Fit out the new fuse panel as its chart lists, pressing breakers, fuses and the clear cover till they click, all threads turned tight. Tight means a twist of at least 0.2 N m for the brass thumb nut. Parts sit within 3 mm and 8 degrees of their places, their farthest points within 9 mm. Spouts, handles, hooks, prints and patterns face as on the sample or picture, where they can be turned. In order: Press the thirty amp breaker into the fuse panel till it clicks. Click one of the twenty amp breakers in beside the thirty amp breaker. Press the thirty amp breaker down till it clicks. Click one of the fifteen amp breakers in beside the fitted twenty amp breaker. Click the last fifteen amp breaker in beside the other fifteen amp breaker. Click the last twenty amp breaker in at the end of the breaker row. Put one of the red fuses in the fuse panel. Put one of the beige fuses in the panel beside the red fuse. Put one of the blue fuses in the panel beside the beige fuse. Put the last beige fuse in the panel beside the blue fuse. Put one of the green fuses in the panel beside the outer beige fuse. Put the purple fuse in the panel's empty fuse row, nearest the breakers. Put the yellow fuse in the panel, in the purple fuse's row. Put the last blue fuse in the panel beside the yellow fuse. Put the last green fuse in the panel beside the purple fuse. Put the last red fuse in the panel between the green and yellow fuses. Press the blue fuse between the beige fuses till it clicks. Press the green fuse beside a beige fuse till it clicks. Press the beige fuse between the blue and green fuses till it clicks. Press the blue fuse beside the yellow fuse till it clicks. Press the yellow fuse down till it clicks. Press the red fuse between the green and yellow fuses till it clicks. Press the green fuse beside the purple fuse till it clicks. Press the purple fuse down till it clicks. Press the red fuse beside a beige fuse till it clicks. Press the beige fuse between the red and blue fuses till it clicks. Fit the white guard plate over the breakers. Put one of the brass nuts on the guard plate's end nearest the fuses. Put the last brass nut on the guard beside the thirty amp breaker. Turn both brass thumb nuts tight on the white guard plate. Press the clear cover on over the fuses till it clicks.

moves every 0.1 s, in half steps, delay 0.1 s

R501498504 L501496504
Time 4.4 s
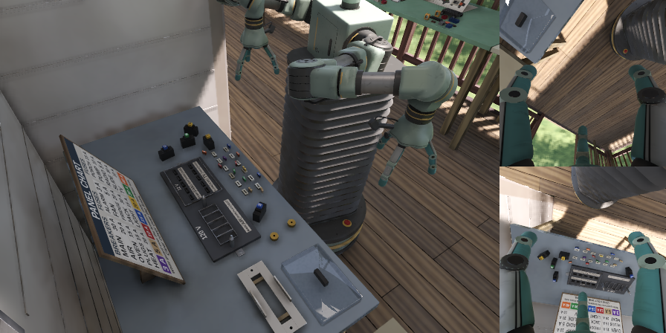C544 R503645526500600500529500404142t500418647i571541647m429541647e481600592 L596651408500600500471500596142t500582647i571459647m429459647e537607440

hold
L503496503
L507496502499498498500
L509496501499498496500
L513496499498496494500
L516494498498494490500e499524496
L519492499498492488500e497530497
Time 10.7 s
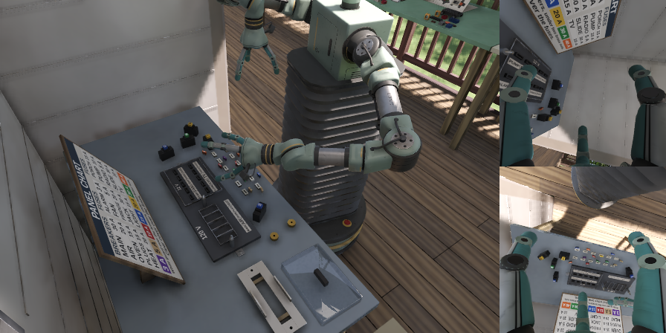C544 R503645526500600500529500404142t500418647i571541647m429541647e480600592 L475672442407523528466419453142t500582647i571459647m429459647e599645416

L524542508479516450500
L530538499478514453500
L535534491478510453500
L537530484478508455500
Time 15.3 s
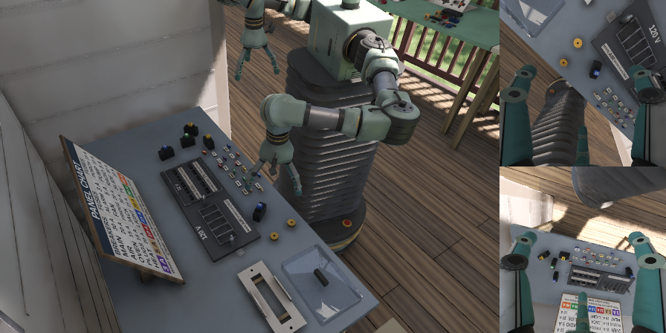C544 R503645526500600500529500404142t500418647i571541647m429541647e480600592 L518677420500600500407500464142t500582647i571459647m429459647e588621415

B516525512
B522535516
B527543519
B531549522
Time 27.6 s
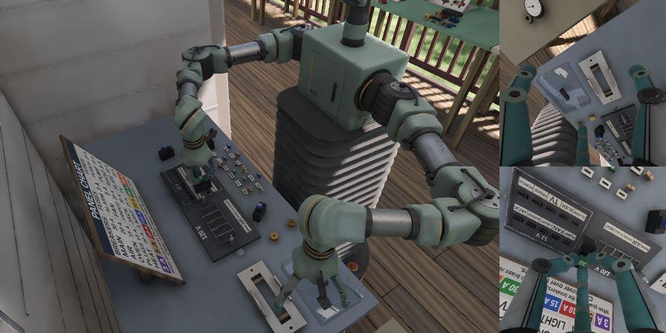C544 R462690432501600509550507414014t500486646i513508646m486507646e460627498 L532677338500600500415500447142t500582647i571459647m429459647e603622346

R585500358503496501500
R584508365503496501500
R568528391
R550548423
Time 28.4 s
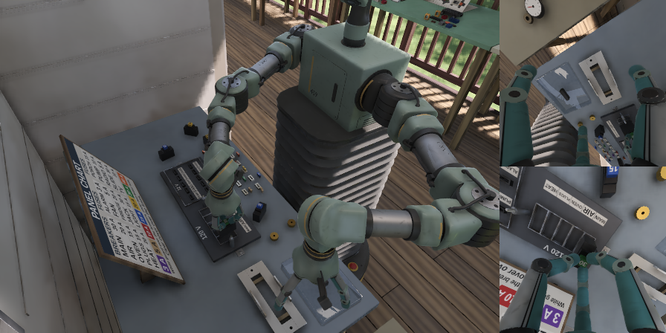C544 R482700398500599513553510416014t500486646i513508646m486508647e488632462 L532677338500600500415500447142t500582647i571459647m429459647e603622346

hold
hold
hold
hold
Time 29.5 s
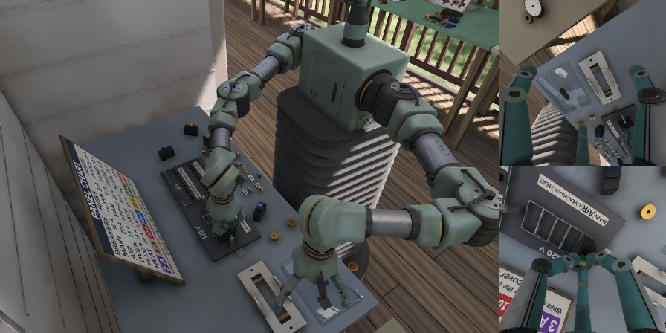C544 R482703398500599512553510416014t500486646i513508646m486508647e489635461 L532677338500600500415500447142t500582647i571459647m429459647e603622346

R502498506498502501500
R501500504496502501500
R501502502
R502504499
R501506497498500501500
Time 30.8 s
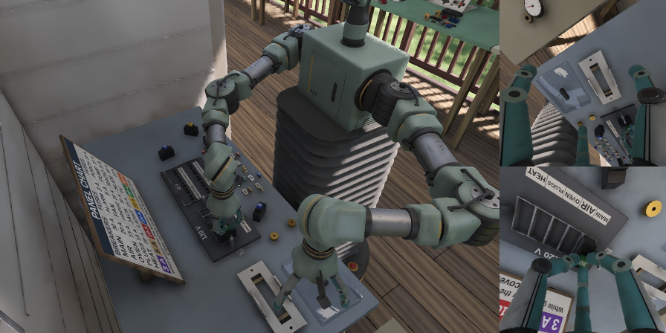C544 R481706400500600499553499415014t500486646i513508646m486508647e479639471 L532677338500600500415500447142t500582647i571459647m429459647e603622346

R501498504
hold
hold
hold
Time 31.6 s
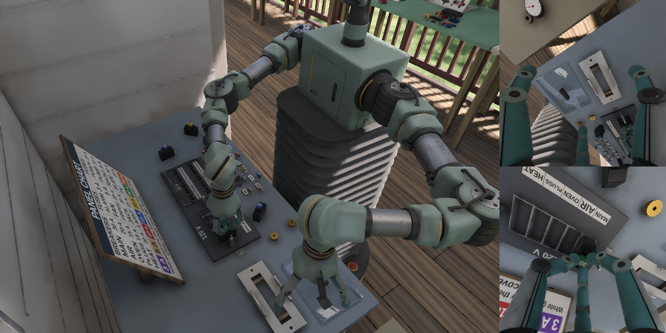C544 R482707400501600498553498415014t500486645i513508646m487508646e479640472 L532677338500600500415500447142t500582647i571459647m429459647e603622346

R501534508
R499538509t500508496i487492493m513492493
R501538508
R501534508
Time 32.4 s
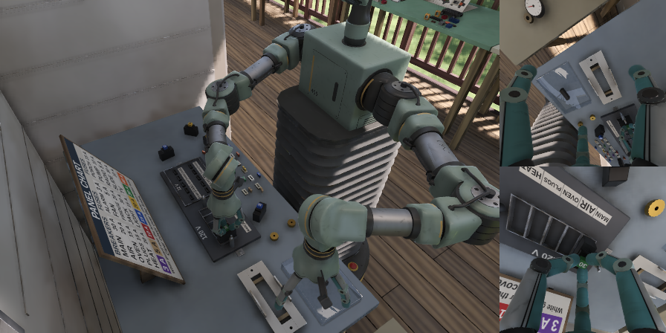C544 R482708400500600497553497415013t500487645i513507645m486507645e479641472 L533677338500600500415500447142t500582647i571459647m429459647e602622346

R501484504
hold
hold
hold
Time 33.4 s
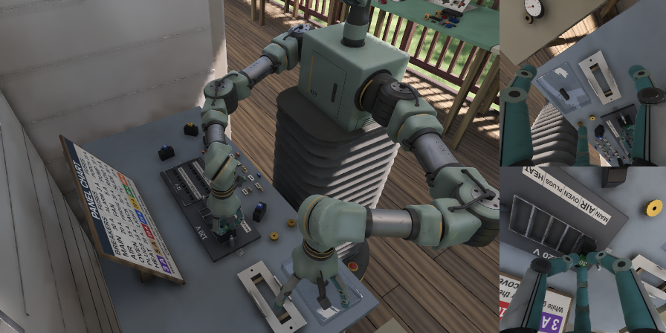C544 R481707400501600498553498415017t500485646i515508647m485508647e478639472 L532677338500600500415500447142t500582647i571459647m429459647e603622346

R497478520503500501500t500497500i503502500m497502500
R493462543504500500500t500497500
R485460585t500497500i503502500
R477472624t500497501m498501500
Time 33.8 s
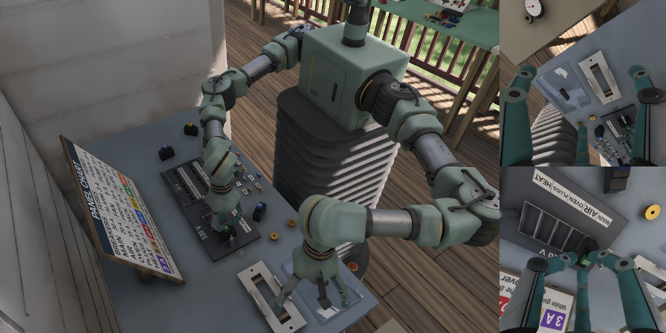C544 R481703403500600499553499415023t500482646i517509647m483509647e477638473 L532677337500600500415500447142t500582647i571459647m429459647e603622346

R469484655502500499500m499501500e416500633
R467492667t500498501i501501500m499501500e422508649
R467496671
R468498670
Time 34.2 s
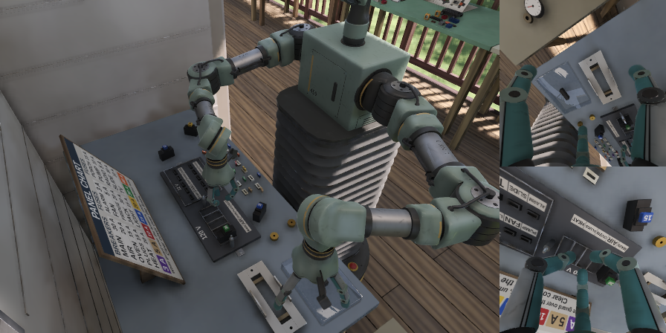C544 R476701426500600499553499415027t500479647i519510647m481510647e463636493 L532676338500600500415500447142t500582647i571459647m429459647e603621346

R468498668
R468498668
R466498669
R467498671502498499500
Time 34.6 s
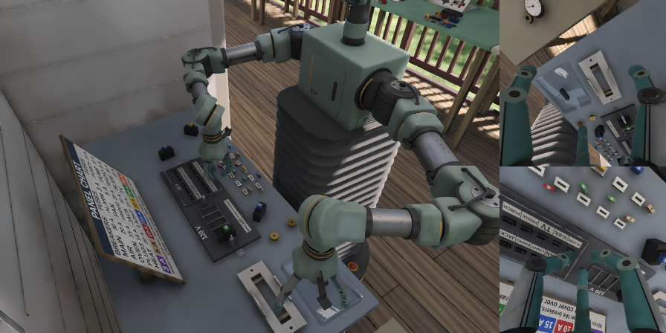C544 R470701453500600499553500415028t500479647i519511647m481510647e455637519 L532677338500600500415500447142t500582647i571459647m429459647e603621346

R467498671
R467498671
R466498669
R468498668
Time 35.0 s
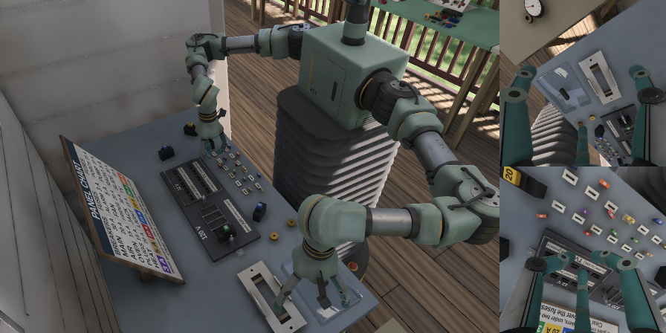C544 R464701480500600500553500415028t500478647i519511647m481510647e455635547 L532677338500600500415500447142t500582647i571459647m429459647e603621346

R467502667
R469508660
R476522629
R484534592
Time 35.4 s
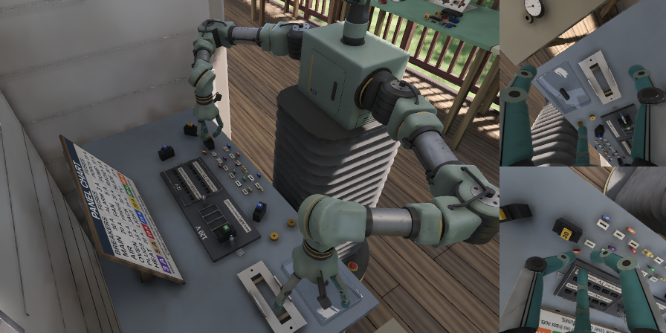C544 R459702506500600500553500415028t500478647i519511647m481510647e463633573 L532677338500600500415500447142t500582647i571459647m429459647e603621346

R492532552
R497520525500500500500
hold
hold
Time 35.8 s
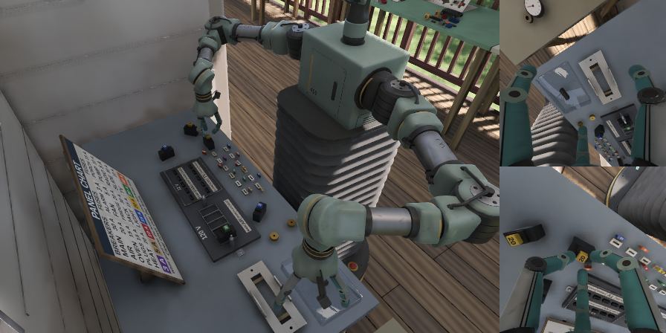C544 R457706515500600500553500415028t500478647i519511647m481510647e469634583 L532677338500600500415500447142t500582647i571459647m429459647e603621346

hold
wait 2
R500498500
R501498497
R500498496
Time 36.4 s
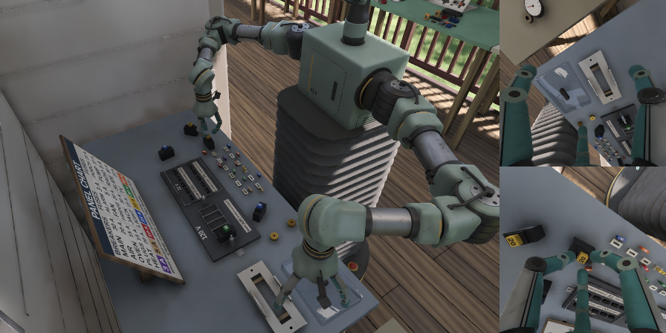C544 R457707515500600500553500415028t500478647i519511647m481510647e469634583 L532677338500600500415500447142t500582647i571459647m429459647e603621346

R501498497
hold
hold
R501506502
R501512502
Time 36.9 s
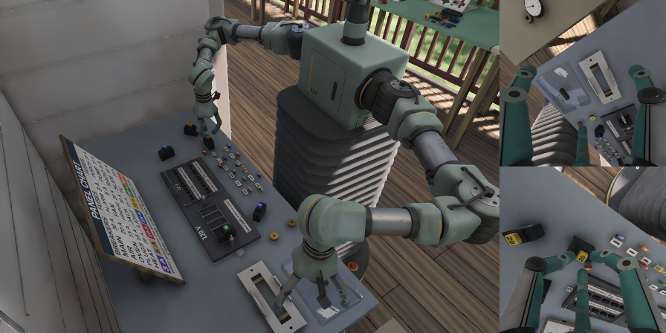C544 R457707515500600500553500415028t500478647i519511647m481510647e469634583 L532677338500600500415500447142t500582647i571459647m429459647e603621346

R501518502
R501518502
R501514502
hold
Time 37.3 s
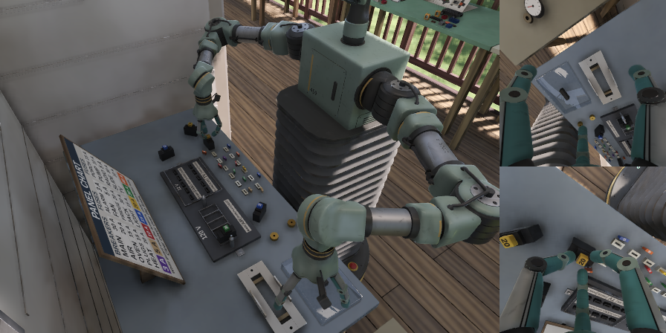C544 R457710515500600500553500415028t500478647i519511647m481510647e469635583 L532677338500600500415500447142t500582647i571459647m429459647e603621346

hold
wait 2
Rt500505500i496498500m505498500
hold
Rt500505500i496498500m505498500
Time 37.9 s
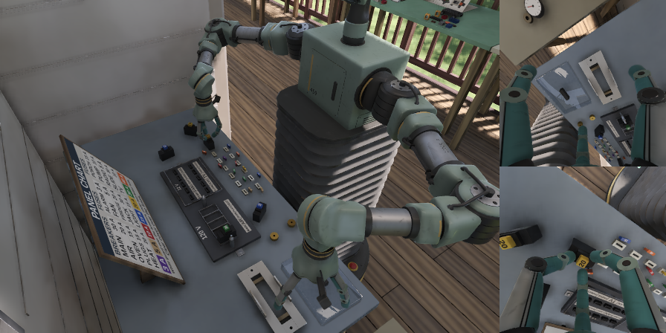C544 R457710515500600500553500415026t500479647i519510647m482510647e469636582 L532677338500600500415500447142t500582647i571459647m429459647e603621346

Rt500505500i495498500m505497500
Rt500505500i495498500m501499500
Rt500501499i498499499m502499499
Rt500503498i494497497m507496497
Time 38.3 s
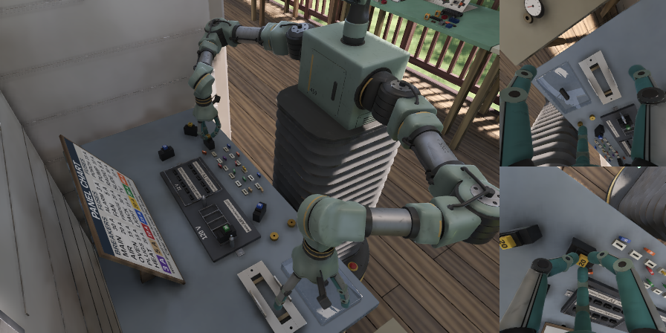C544 R457710515500600500553500415017t500485647i515509648m485509648e469636582 L532677338500600500415500447142t500582647i571459647m429459647e603621346

Rt500507496i491495494m511494494
Rt500506497i492495495m510495495
Ri492496496
Rm508496496
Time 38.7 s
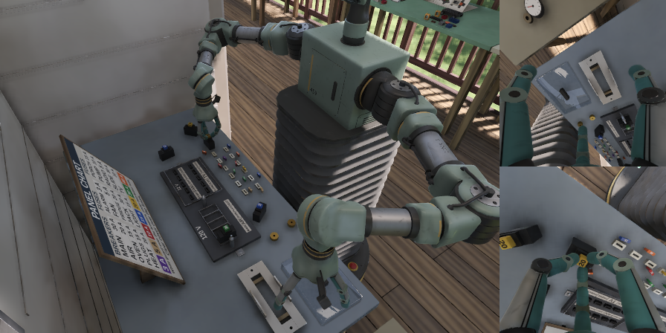C544 R457711515500600500553500415016t500485646i515508646m486508647e469636582 L532677338500600500415500447142t500582647i571459647m429459647e603621346

hold
Ri491496496m509496496
hold
R501484497500498500500t500506497m509496495e493486494
R503458490500494500500
R508442460500484500500i490496495m510495495
R517442421502468499500
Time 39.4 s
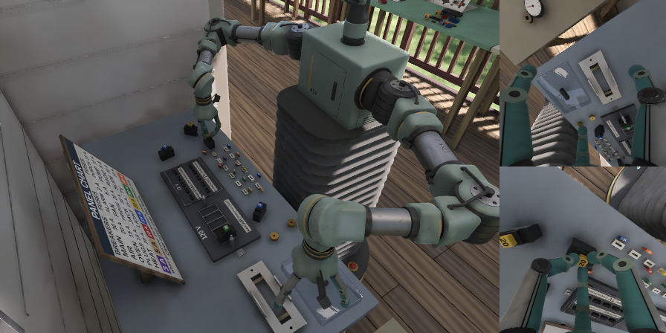C544 R457709514500600500554500416016t500486646i515508646m486508646e468634582 L532677338500600500415500447142t500582647i571459647m429459647e603621346

R524458384504452499500
R530474358506442498500t500507497i489495495m511494495
R533486344506436498500i488495495m512494494
R535494339506434498500
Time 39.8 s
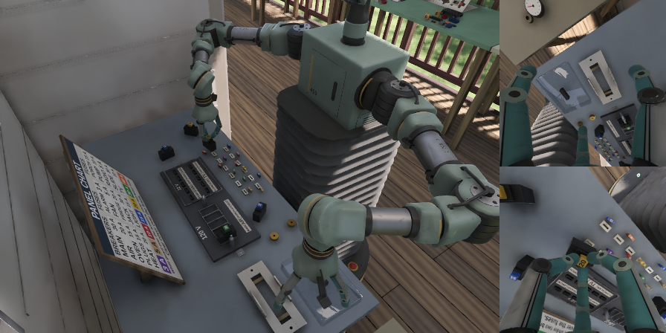C544 R459701499501600502571501430015t500486646i515508646m486508647e460631567 L532676338500600500415500447142t500582647i571459647m429459647e603621346

R535496339504434500500i488495494
R535496339504434500500
R535496339503434501500
R535496339503432501500
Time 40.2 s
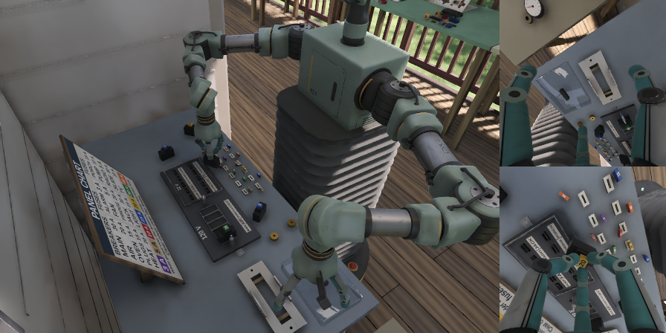C544 R465701472500600505592502460015t500486646i514508646m486508647e454631538 L532677338500600500415500447142t500582647i571459647m429459647e603621346

R535496339503432501500
R533496340503434503500
R534496342503434503500
R533496340503434503500
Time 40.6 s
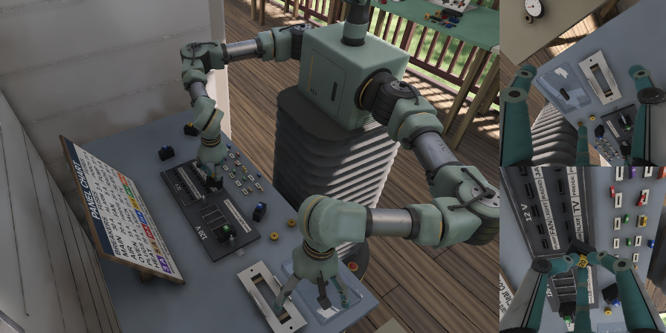C544 R470701446498600508600503497015t500486646i514508646m486507647e456629510 L532677338500600500415500447142t500582647i571459647m429459647e603621346

R534496342503434503500
R535498343502434506500
R531502362500442504500
R525510392500454504500
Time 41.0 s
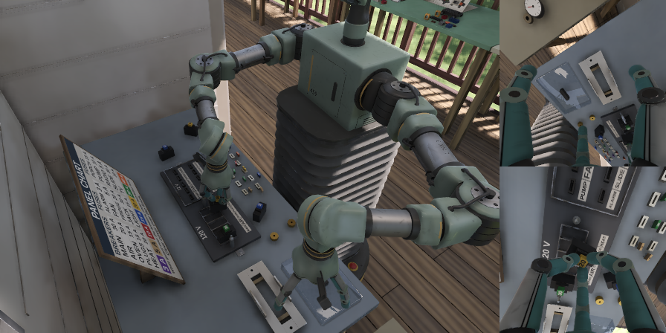C544 R475701420493599509594503533015t500486646i514508646m486507647e468626483 L532677338500600500415500447142t500582647i571459647m429459647e603621346

R517512432499468503500
R508508465
hold
hold
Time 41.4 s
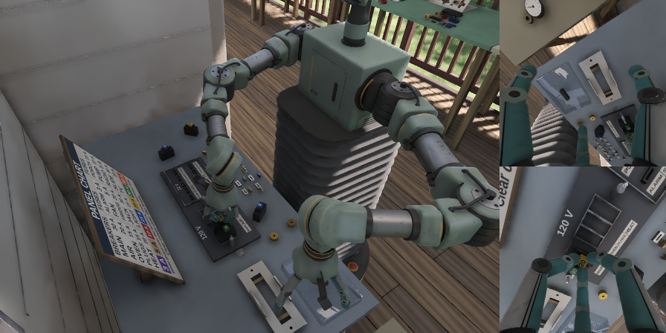C544 R478703405490599507585505552015t500486646i514508646m486507647e478628470 L532677337500600500415500447142t500582647i571459647m429459647e603621346

R503498503m513495494
hold
hold
R505498502504502500500
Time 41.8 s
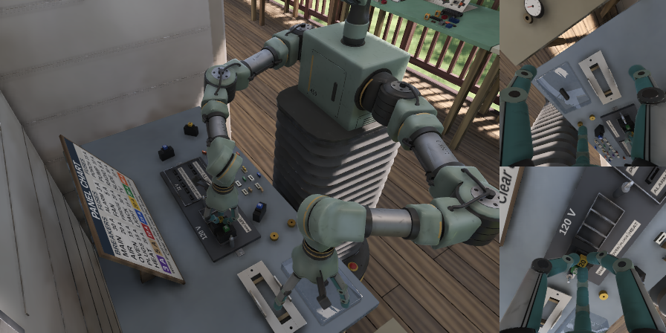C544 R478703405490599507584505553015t500486646i514508646m486508647e479628470 L532677338500600500415500447142t500582647i571459647m429459647e603621346

R506498500506502500500
R506498500
R504500500
R505502502
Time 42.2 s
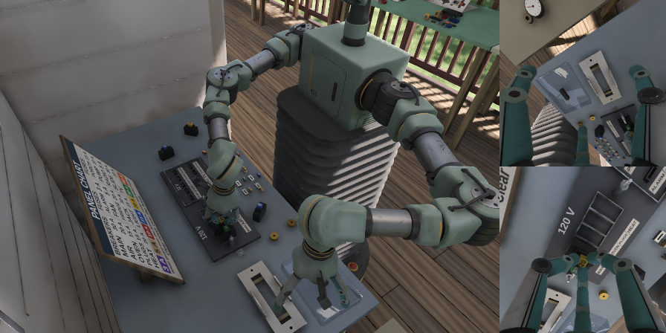C544 R478703404490599509585504553015t500486646i514508646m486508647e480628468 L532677338500600500415500447142t500582647i571459647m429459647e603621346

R508506503
R508506503
R508506505499500496500
R501506508495500491500
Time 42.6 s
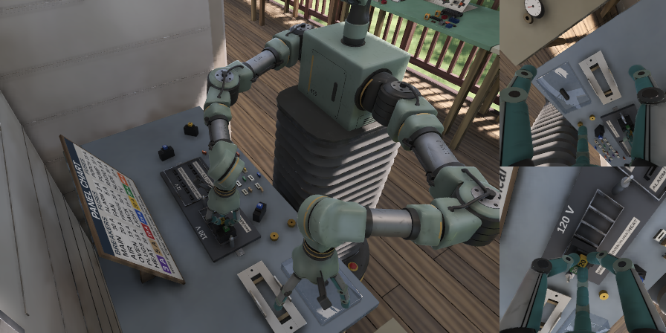C544 R479704404490599509585504553015t500486646i515507646m487507646e481629468 L532677338500600500415500447142t500582647i571459647m429459647e603621346

R493508511492500484500i487496494m511497495
R489510511489500483500
R489512511492500484500
R493510509
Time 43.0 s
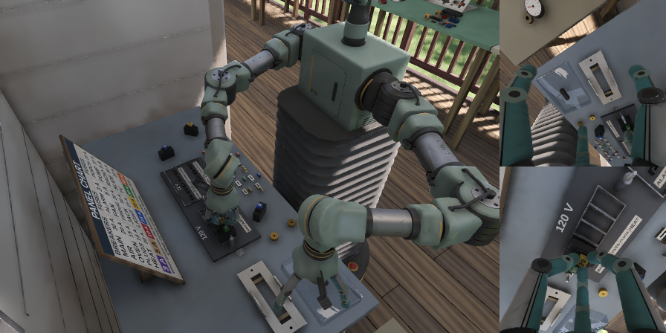C544 R478705405497600505585500552015t500486646i515508646m487508646e477631472 L532677338500600500415500447142t500582647i571459647m429459647e603621346

hold
hold
hold
hold
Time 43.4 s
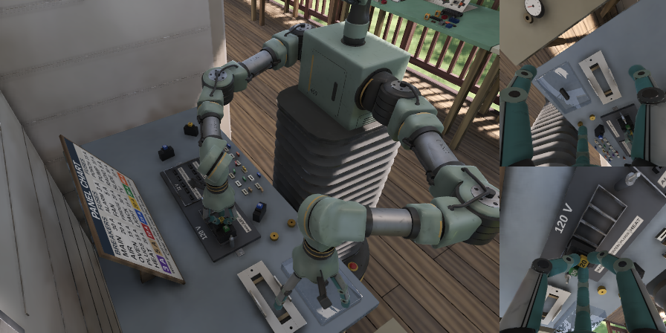C544 R478705405501600503585498552015t500487645i515508647m487508646e476631473 L532677338500600500415500447142t500582647i571459647m429459647e602621346

hold
R501500504
R501494504
R501486502
R501482502
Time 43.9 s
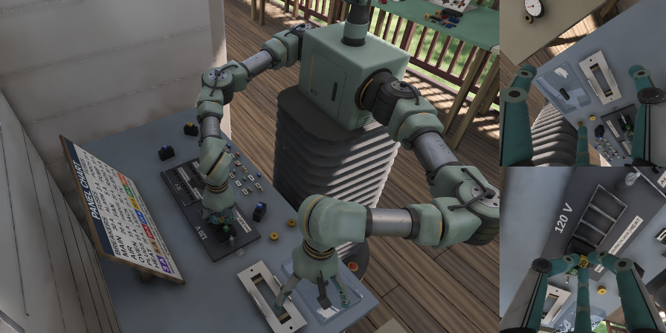C544 R478705405501600504585497552015t500487646i515508647m487508646e476631473 L532677338500600500415500447142t500582647i571459647m429459647e602621346

R501482504i486496493
R502486506
hold
hold
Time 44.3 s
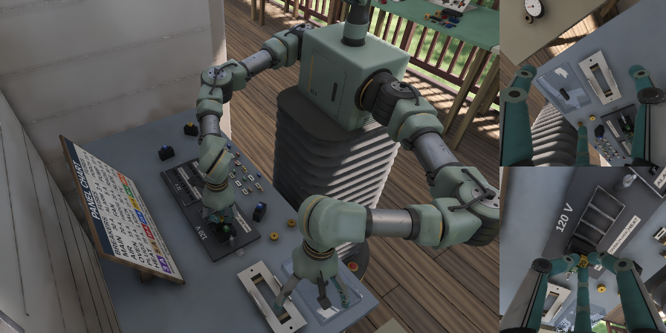C544 R478703405501600504585497553015t500486646i514509646m487508646e476630473 L532677338500600500415500447142t500582647i571459647m429459647e603621346

hold
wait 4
R500496506
hold
hold
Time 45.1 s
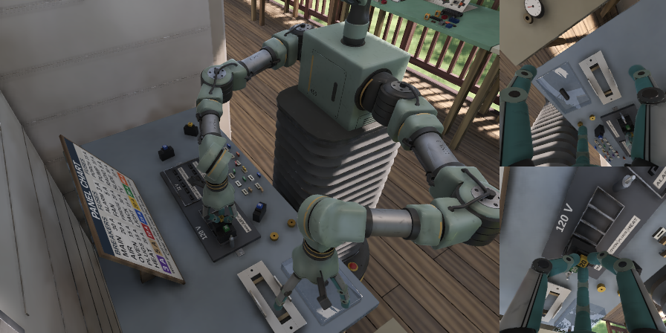C544 R478703405501600504585497552015t500486646i514509646m486508647e476630473 L532677338500600500415500447142t500582647i571459647m429459647e603621346

R501496504
hold
hold
R506496498506500511500
R506498493514502520500
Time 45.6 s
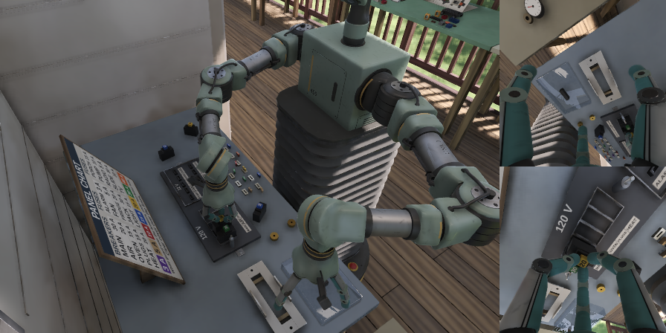C544 R478703406501600504585497552015t500486646i514509646m486508647e476630473 L532677338500600500415500447142t500582647i571459647m429459647e603621346

R508498493514502520500
hold
R503496501t500505498m513495494
hold
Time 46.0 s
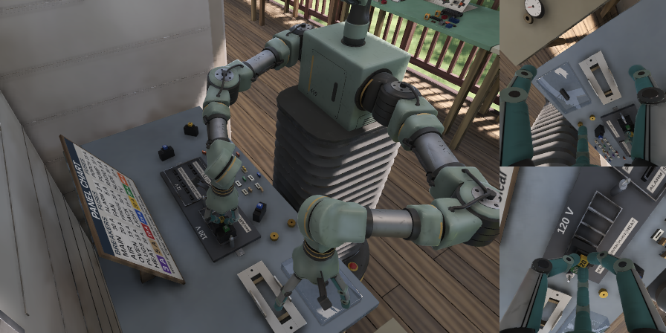C544 R478703404491599510586502552015t500486646i514509646m486508647e481628468 L533677337500600500415500447142t500582647i571459647m429459647e603621346

hold
hold
R503500503
R505502502
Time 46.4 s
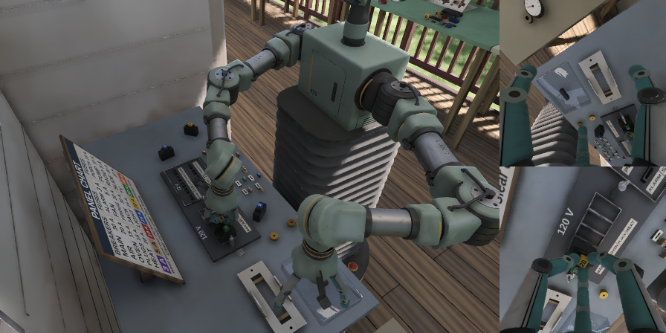C544 R478703404491599511586502552015t500486646i514509646m486508647e481628467 L532677338500600500415500447142t500582647i571459647m429459647e603621346

R505506502
R506506504
R508506503
R507504506497498499500
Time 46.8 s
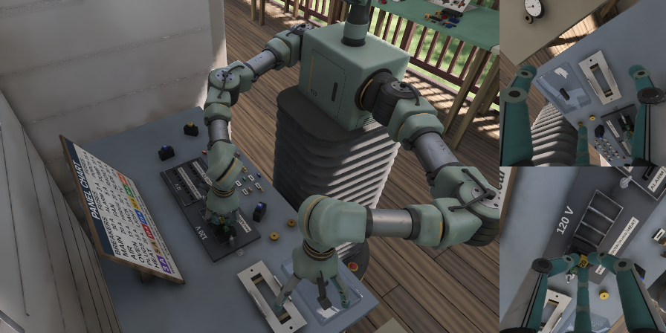C544 R479704404491599511586502552015t500486646i514509646m487508646e481628467 L532677338500600500415500447142t500582647i571459647m429459647e603621346

R501506508495498491500
R493506509490500485500
R489510511489500483500
R489512511490500485500
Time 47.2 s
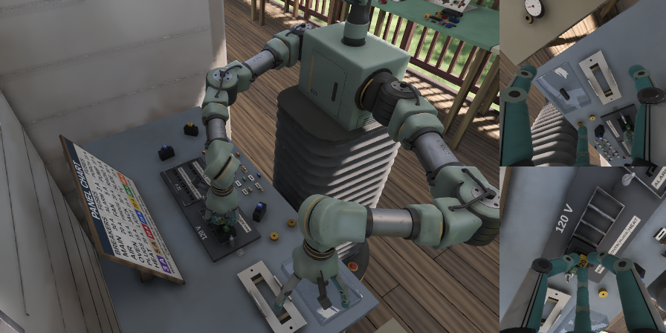C544 R479705405496600507585500552015t500486646i515508646m487508646e479629469 L532677338500600500415500447142t500582647i571459647m429459647e603621346

hold
R496508506
hold
hold
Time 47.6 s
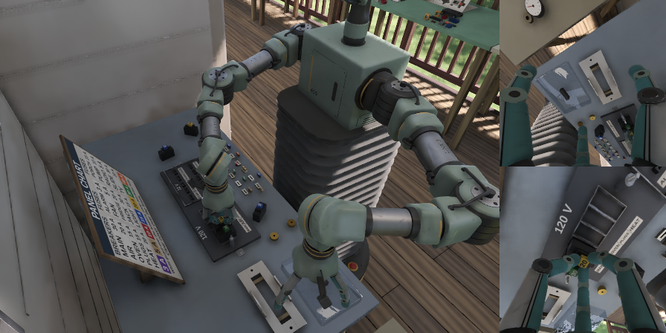C544 R478705406501600504585497552015t500487646i515509646m487509646e476631473 L532676338500600500415500447142t500582647i571459647m429459647e602621346

hold
hold
R499500503
R501492502
R501486502
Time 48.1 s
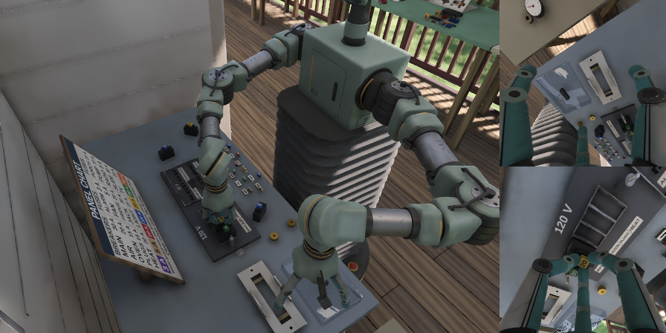C544 R478705405501600504585497552015t500487645i515509646m487509646e476631473 L532677338500600500415500447142t500582647i571459647m429459647e602621346

R501480504
hold
R502486506
hold
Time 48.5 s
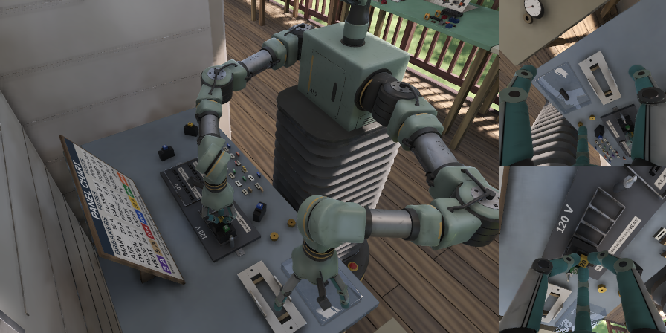C544 R477703405501600504585497552015t500487646i515509646m487509647e476630473 L532677337500600500415500447142t500582647i571459647m429459647e603621346

hold
R501496502
hold
R504496499505500507500
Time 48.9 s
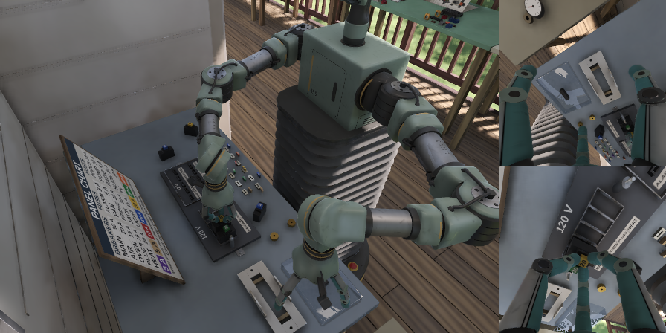C544 R477703405501600504585497552015t500487646i515509646m487509647e476630473 L532677338500600500415500447142t500582647i571459647m429459647e603621346

R507498495511502517500
R509498495513502523500
Rt501504498i485495493
R504496500
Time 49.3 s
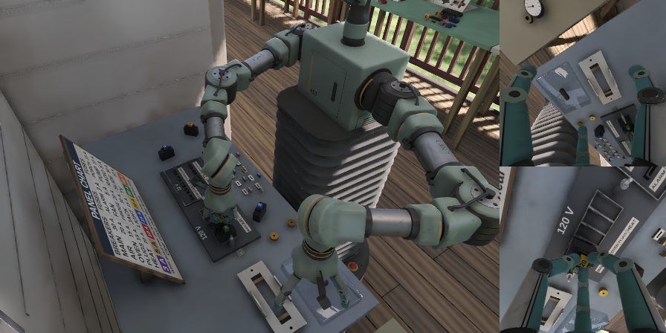C544 R478703404493599509586501551015t500487646i515509646m487509647e479628469 L532677338500600500415500447142t500582647i571459647m429459647e603621346

hold
hold
hold
hold
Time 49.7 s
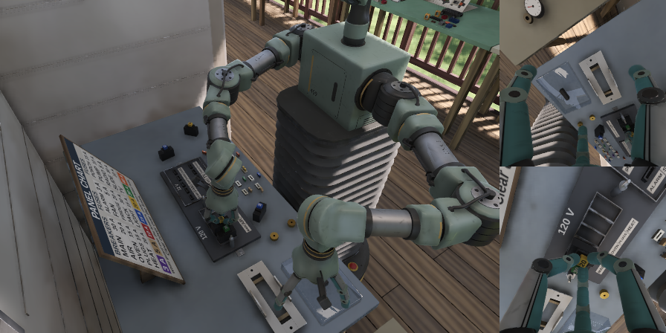C544 R478703404491599510586503551015t500486646i514508646m487508647e481628467 L532677338500600500415500447142t500582647i571459647m429459647e603621346

R503500503
R505504502500498500500
R508506503
R508506503
